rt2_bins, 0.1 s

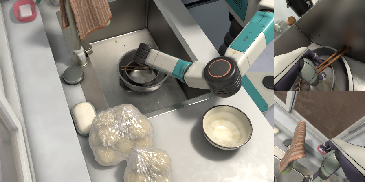R 628 -135 522, 0 0 -100, 100 0 0, 93, tips 15 -10 122, 21 103 119, 4 105 123, -13 105 119, -28 101 98. L 435 9 73, -5 2 -100, 38 92 0, 29, tips 15 -25 122, 23 -70 123, 6 -70 123, -9 -32 78, -18 -32 70. Camera 801 849 1145, -20 -56 -81, -94 35 -1

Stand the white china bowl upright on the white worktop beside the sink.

0 127 127 128 128 128 128 0 128 128 128 128 128 128 128 128 128 128 128 128 128 128 128 127 127 128 128 128 128 197 128 128 128 128 129 128 128 129 128 128 128 128 128 128 128
